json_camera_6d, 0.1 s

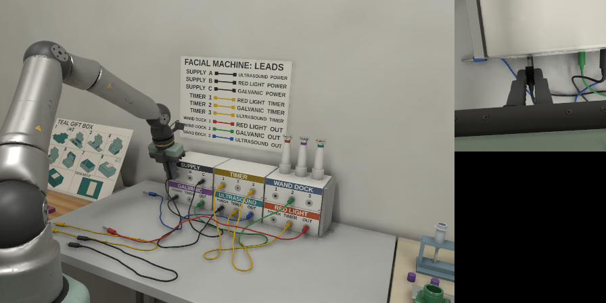R -186 79 1273, 12 84 53, 89 15 -43, 11. Base. Camera 509, 4 -97 -25
{"arm": {"position": [-0.186, 0.079, 1.273], "rotation": [0.438, -0.520, 0.733, 0.891, 0.145, -0.429], "gripper": 0.011}, "base": [0.000, 0.000, 0.000]}

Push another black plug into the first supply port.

{"arm": {"position": [-0.183, 0.078, 1.279], "rotation": [0.438, -0.520, 0.733, 0.892, 0.146, -0.429], "gripper": 0.000}, "base": [0.000, 0.000, 0.000]}
